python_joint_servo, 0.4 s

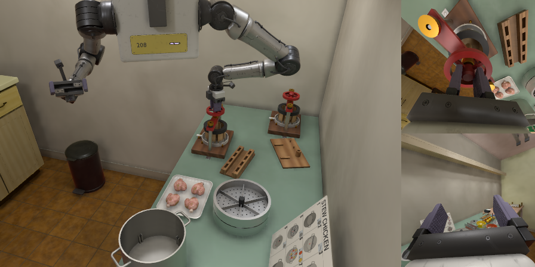R joints -59 10 25 139 -8 44 35, 199 -323 1330, 82 28 49, 28 -96 9, 94. L joints 1 61 -119 135 -25 -79 -145, -93 262 1046, 0 1 -100, 97 25 0, 26. Torso joints 740. Base. Camera 1226 -27 1757, -83 13 -54, 16 99 0
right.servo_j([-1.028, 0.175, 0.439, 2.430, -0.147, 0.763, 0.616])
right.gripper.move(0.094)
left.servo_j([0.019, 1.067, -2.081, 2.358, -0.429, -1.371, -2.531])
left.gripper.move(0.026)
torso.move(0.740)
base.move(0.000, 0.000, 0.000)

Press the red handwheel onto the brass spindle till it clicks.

right.servo_j([-1.028, 0.176, 0.441, 2.429, -0.146, 0.763, 0.617])
left.servo_j([0.023, 1.054, -2.074, 2.332, -0.418, -1.354, -2.526])
left.gripper.move(0.000)
